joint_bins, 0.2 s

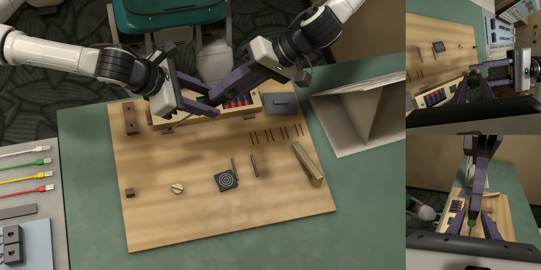R joints 95 42 -90 106 -62 53 -33, 440 10 1001, 0 71 -71, 100 0 0, 46. L joints 120 45 -118 108 -38 44 39, 441 32 1020, 1 -71 -71, 0 -71 71, 29. Torso joints 321. Base. Camera 957 -140 1904, -43 12 -89, 21 98 3

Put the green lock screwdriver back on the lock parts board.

128 128 128 128 128 128 128 91 128 128 128 128 128 128 128 37 128 128 128 128
